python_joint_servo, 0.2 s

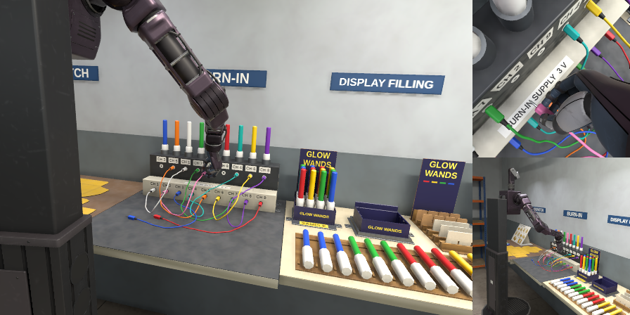R joints 10 40 -23 74 45 -60 104, 444 -309 139, 26 64 -72, 2 -75 -66, 7, tips 12 31 104, 20 51 105, 5 50 105, -9 36 47, -18 35 42. Torso joints 910. Base. Camera -577 -445 421, 98 1 -20, 2 -100 5
arm.servo_j([0.177, 0.694, -0.393, 1.283, 0.787, -1.048, 1.817])
arm.gripper.move(0.007)
arm.move_thumb(0.012, 0.031, 0.104)
arm.move_index(0.020, 0.051, 0.105)
arm.move_middle(0.005, 0.050, 0.105)
arm.move_ring(-0.009, 0.036, 0.047)
arm.move_little(-0.018, 0.035, 0.042)
torso.move(0.910)
base.move(0.000, 0.000, 0.000)

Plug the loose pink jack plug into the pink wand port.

arm.servo_j([0.264, 0.651, -0.390, 1.135, 0.803, -1.030, 1.776])
arm.gripper.move(0.000)
arm.move_thumb(0.015, 0.046, 0.098)
arm.move_index(0.019, 0.044, 0.102)
arm.move_middle(0.004, 0.041, 0.101)
arm.move_little(-0.018, 0.035, 0.043)
